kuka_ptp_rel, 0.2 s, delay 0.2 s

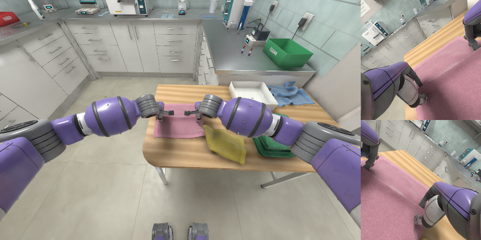R joints 81 34 -77 96 26 -69 68, 564 -91 816, 1 0 -100, 100 1 1, 12, tips 15 27 123, 16 65 124, 7 44 69, -10 40 61. L joints 83 35 -80 96 27 -67 69, 565 99 815, 1 0 -100, -100 0 -1, 9, tips 16 -29 123, 16 -64 124, 6 -44 69, -10 -40 61. Torso joints 434. Base. Head 0 52. Camera 160 0 1310, 62 0 -78, 0 -100 0

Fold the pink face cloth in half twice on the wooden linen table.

R: PTP_REL {A1 0.02, A2 -0.20, A3 0.00, A4 -0.42, A5 0.02, A6 0.18, A7 -0.12}
R: GRIP(16.9)
R: SET_thumb({thumb_x 0.1, thumb_y 1.7, thumb_z 0.2})
R: SET_index({index_x 0.6, index_y -1.1, index_z 0.3})
R: SET_middle({middle_x 0.0, middle_y -0.3, middle_z 1.7})
L: PTP_REL {A1 0.09, A2 -0.14, A3 0.04, A4 -0.31, A5 0.13, A6 0.10, A7 -0.16}
L: GRIP(15.9)
L: SET_thumb({thumb_x -0.1, thumb_y -2.6, thumb_z 0.1})
L: SET_index({index_x 0.2, index_y 1.6, index_z 0.4})
L: SET_middle({middle_x 0.0, middle_y 0.8, middle_z 1.4})
